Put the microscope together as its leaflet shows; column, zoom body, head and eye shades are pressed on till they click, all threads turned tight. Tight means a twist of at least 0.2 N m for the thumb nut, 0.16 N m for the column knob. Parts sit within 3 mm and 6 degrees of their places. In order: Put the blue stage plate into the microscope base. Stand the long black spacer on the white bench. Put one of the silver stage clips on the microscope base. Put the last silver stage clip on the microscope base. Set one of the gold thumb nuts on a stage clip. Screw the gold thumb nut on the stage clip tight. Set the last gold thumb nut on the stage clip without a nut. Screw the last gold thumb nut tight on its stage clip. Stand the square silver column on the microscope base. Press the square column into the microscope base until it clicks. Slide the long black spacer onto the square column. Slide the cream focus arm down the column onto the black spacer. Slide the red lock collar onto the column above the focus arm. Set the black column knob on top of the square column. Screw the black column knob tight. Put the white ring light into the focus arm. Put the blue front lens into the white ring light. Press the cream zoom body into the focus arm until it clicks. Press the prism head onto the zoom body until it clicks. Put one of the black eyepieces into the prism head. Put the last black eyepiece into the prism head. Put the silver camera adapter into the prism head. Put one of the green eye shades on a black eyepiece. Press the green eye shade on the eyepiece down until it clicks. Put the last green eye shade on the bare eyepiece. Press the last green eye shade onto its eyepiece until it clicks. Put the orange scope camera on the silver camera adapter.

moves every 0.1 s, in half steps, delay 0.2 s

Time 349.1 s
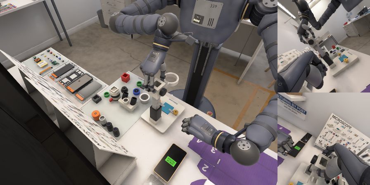C549 R509620361511599492431502428045t516516624i524576626m506576625r490543556l478542551e471594444 L539653333468587538557550435000t521456580i518453624m506456574r490460566l478461560e625613348

hold
hold
Rt500522496
hold
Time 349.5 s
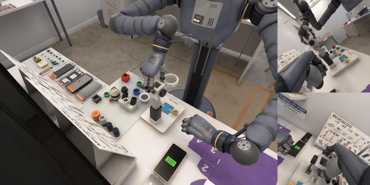C549 R509621361511599492431502428045t516516624i524576626m506576625r490543556l478542551e471595444 L539653333468587538557550435000t521456580i518453624m506456574r490460566l478461560e625613348

hold
hold
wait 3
R502520504
R502542504
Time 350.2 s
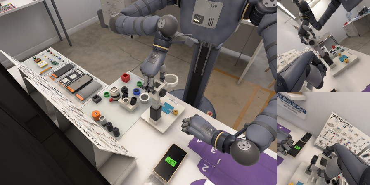C549 R509621361511599492431502428045t515516624i524576626m506576625r490543556l478542551e471595444 L539653333468587538557550435000t521456580i518453624m506456574r490460566l478461560e625613348

R501560505
R500562504e500528512
R501564503e501524510
R501560503t501517497i499492499m500492498
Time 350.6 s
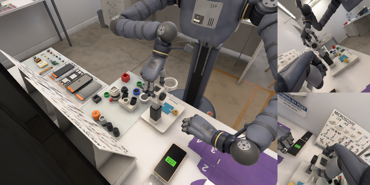C549 R509629361511599492431502428045t515516624i524576626m506576625r490543556l478542551e471600446 L539653333468587538557550435000t521456580i518453624m506456574r490460566l478461560e625613348

R500548504t500506499i500497499m500497499
R501532505t500499500i500501500m500501500
R502514504t500498500i500502500m500502500
Rt500497500i500503500m500503500
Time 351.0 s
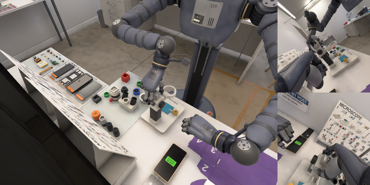C549 R509642361511599492431502428045t515515624i524576626m506576625r490543556l478542551e471605448 L539653333468587538557550435000t521456580i518453624m506456574r490460566l478461560e625612348

Rt500496500i500504500m500504500
Rt500493500i500509500m500508500r500500503l500498504
Ri500507500r500499504l500499503
Rt500497500r500498507l501498506
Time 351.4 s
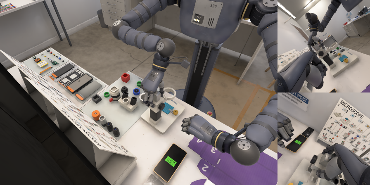C549 R509643362511599492431502428052t515512624i524579626m506579625r490543556l478542551e472606448 L539653333468587538557550435000t521456580i518453624m506456574r490460566l478461560e625612348

R501496503r500499504l500500503
R501472503r500501503l500500503
R498452508t500505500i500496500m500496500r500499504l501499503
R486466536500498500500m500495500l501499503
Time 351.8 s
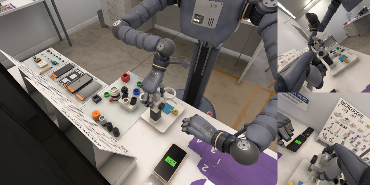C549 R509643362511599492431502428064t515507625i524586626m506586625r490541562l478540556e472606448 L539653333468587538557550435000t521456580i518453624m506456574r490460566l478461560e625612348

R469496570500496500500i500496500m500496500
R457520590498496499500t500505500i499497500m500497500r500501500e458510591
R452532597498496499500t500501500i500499500m500499500r500501500e459508606
R455540597498496499500e467508613
